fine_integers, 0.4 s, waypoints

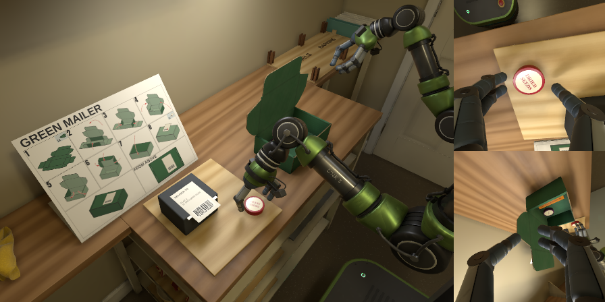R 558 -239 228, 34 57 -74, -86 52 0, 27, tips 0 -23 145, 12 22 146, -12 21 146. L 484 286 46, 7 -2 -100, 27 96 0, 72, tips 0 45 146, 12 -44 147, -12 -44 147. Base. Camera 191 731 720, 49 -55 -68, -74 -67 1
55774,-23950,22842,-12131,21463,4646,2695,0,-2253,14503,1151,2170,14644,-1152,2136,14610,48398,28574,4559,4209,30440,-129,7230,0,4524,14554,1152,-4407,14699,-1152,-4426,14697,0,0,0

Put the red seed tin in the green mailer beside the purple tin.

55794,-23964,22831,-12129,21447,4639,2697,0,-2309,14509,1151,2182,14638,-1152,2147,14605,48322,28550,2511,4211,30419,-146,7308,0,4549,14554,1152,-4488,14695,-1151,-4461,14698,10,-2,1
